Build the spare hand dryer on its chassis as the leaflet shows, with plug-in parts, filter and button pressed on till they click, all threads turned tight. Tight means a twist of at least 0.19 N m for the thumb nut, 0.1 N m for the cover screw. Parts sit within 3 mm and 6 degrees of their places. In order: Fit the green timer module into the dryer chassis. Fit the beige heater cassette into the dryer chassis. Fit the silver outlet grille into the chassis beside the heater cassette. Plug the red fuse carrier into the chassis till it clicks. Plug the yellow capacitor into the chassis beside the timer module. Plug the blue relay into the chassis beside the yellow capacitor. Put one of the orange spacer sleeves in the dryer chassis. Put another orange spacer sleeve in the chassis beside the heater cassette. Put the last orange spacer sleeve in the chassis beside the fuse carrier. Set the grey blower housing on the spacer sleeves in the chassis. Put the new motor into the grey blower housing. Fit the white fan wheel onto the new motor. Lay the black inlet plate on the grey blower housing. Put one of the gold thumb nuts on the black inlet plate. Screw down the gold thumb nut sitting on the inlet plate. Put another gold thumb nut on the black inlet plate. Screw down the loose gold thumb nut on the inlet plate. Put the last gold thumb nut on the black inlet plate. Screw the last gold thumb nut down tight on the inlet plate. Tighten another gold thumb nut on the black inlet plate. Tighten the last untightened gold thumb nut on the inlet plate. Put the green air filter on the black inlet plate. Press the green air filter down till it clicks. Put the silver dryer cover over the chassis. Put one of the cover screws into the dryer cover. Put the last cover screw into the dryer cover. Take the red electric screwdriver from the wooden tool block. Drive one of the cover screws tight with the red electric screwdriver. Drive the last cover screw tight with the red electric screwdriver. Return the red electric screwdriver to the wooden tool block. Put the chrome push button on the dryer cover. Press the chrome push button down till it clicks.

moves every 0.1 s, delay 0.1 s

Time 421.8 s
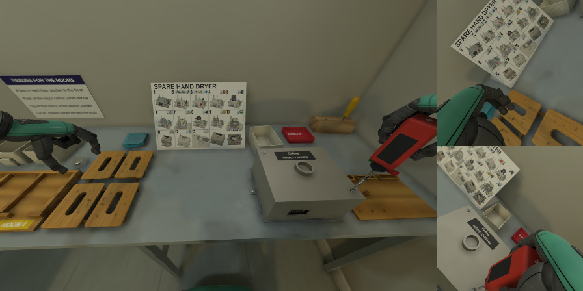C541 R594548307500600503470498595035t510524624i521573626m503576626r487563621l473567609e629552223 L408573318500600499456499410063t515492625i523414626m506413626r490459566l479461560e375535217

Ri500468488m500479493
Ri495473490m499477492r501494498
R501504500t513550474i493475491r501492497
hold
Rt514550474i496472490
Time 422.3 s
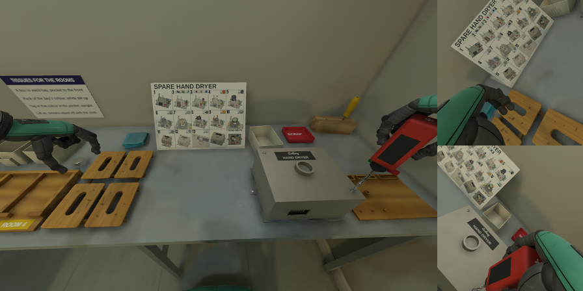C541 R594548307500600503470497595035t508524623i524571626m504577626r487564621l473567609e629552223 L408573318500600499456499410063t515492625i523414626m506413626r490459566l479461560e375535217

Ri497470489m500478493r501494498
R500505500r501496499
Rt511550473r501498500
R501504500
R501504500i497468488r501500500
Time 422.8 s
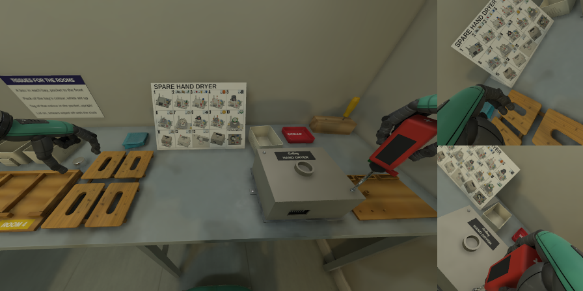C541 R593548307499600503470497595035t512524624i523573626m503576626r487562621l473567609e629552223 L408573318500600499456499410063t515492625i523414626m507413626r490459566l479461560e375535218

Rr501502500
hold
Rt506549474i501464486m501480493
R501504500
Rt504548474r501501501
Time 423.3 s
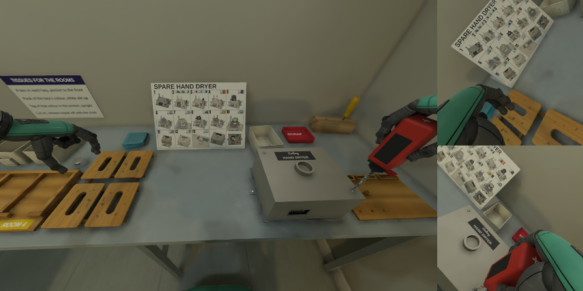C541 R594549307499600503470497595035t514525623i526573626m502576626r488563620l473567609e629552223 L408573318500600499456499410063t515492625i523414626m506413626r490459566l479461560e375535217

Rt506549474i494468489m501478493r501496499
R500505500
Rt510550474i493471490r500497499
Ri495469489
R501504500
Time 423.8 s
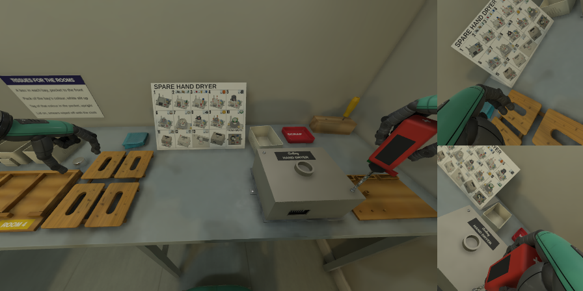C541 R594549307500600503470497595035t511525623i524573626m503577626r487563621l473567609e629552223 L408573318500600499456499410063t515492625i523414626m506413626r490459566l479461560e375535218

Rt510549474i496467488r501499500
hold
hold
R500505499t511550473i491470488m500477492
hold
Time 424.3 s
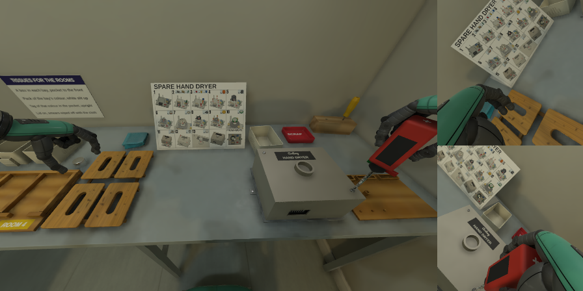C541 R594549307500600503470497595035t511524623i530571626m504577626r488563621l473567609e629552222 L408573318500600499456499410063t515492625i523414626m506413626r490459566l479461560e375535217

R501504500
hold
hold
R500505500t512550473i493468487
hold
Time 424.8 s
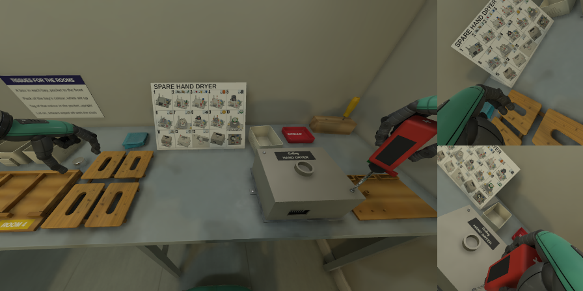C541 R594549307499600503470497595035t511524623i528571626m504577626r488563621l473567609e629552222 L408573318500600499456499410063t515492625i523414626m506413626r490459566l479461560e375535217

hold
R501504500t513551472i490469487
hold
Rt515551472i488469487r500501500
R500504500t516552471r499502500
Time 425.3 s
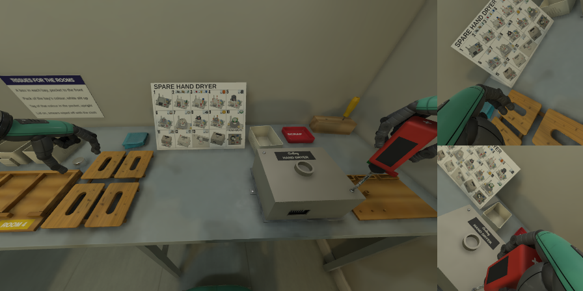C541 R594549307500600503470497595034t511523623i534569625m506576626r488562621l473567609e629552222 L408573318500600499456499410063t515492625i523414626m506413626r490459566l479461560e375535217

hold
R501504500t506549473m502481494r500508502
R501504500t498547474m503485495r500511504
R500504500t494547474
Rt493547474r500509503
